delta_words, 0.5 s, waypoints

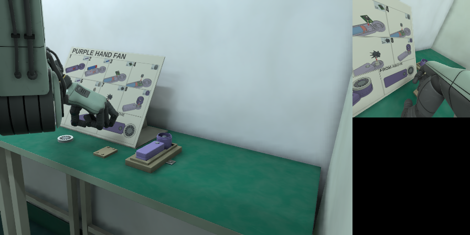R -239 304 828, 0 95 32, 100 -1 1, 31, tips 21 21 131, 21 91 132, 8 53 90, -13 48 79. Camera 368, 2 30 95, 100 -5 0

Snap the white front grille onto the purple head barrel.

R left 109 down 36 away 21 tipaway 9 tipleft 1 close 1t500500500i500500500m500500499r500500500
